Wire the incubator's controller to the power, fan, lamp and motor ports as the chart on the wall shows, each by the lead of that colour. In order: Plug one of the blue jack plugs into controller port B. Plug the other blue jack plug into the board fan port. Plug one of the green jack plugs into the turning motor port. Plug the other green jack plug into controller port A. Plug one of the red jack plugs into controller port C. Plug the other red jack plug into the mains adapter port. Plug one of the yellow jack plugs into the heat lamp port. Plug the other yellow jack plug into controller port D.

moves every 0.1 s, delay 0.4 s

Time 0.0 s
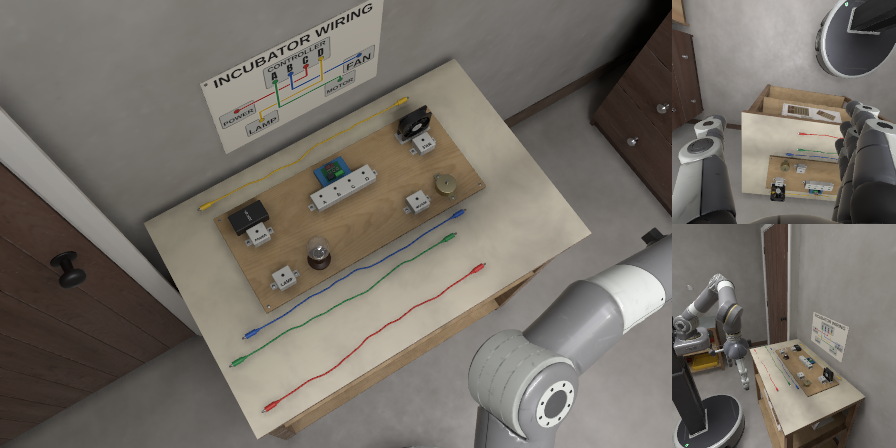C569 R639778328500600500420500441152t500408676i530590678m500590678r470590678e557692275

hold
B505500500
B517500500
B532500500
B545500500
B552500500
B552500501
B546500501
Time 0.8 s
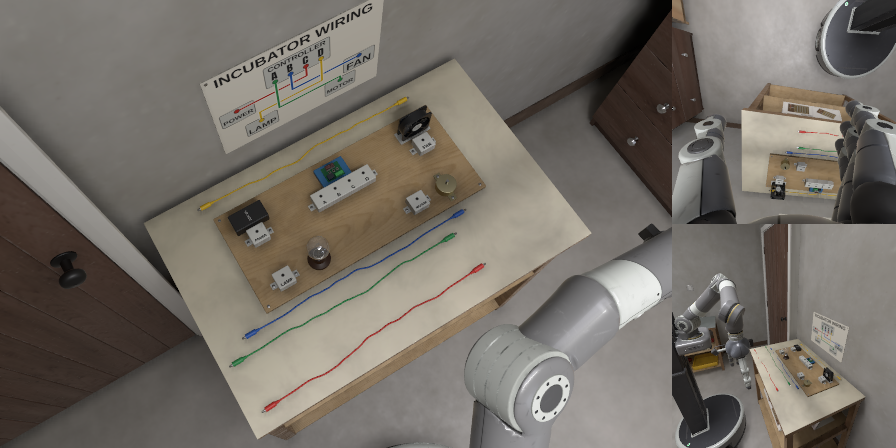C569 R637778331500600500420500441152t500408676i530590678m500590678r470590678e556692278

B535500500
B520500500
hold
hold
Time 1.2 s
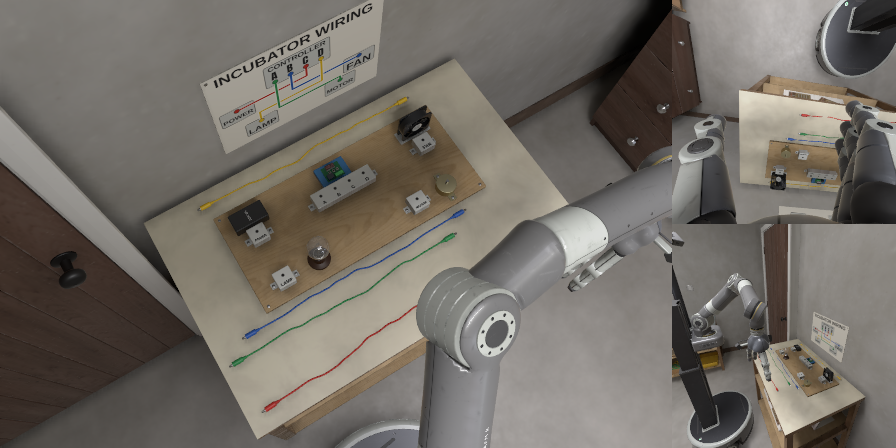C569 R623778350500600500420500440152t500408676i530590678m500590678r470590678e543692295

hold
hold
hold
hold
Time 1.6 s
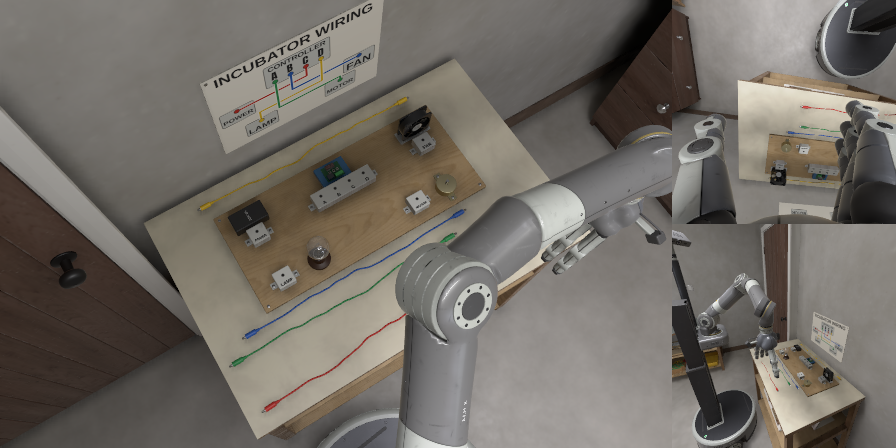C569 R619778355500600500420500440152t500408676i530590678m500590678r470590678e537692303

hold
hold
hold
R500499500
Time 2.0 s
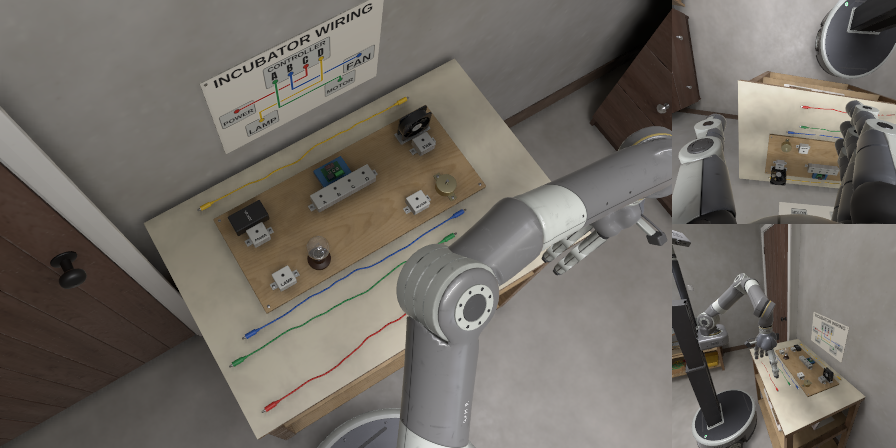C569 R619778355500600500420500440152t500408676i530590678m500590678r470590678e537692303

Re500502499
Re500505498
Re500507497
Re501508496
Re501510496
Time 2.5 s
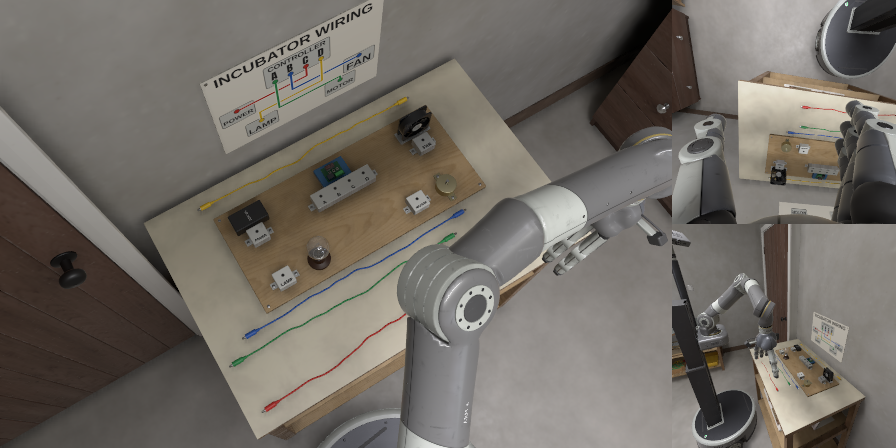C569 R619778355500600500420500440152t500408676i530590678m500590678r470590678e537692303

Re501512496
Re502513495
Re502514495
Re503514495
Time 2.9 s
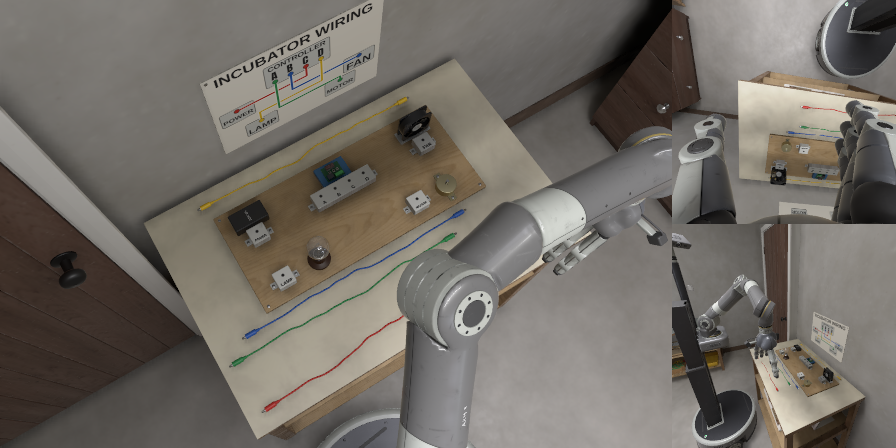C569 R619778355500600500420500440152t500408676i530590678m500590678r470590678e537694301

R500499500e503514495
Re503515495
Re503516496
Re503516496
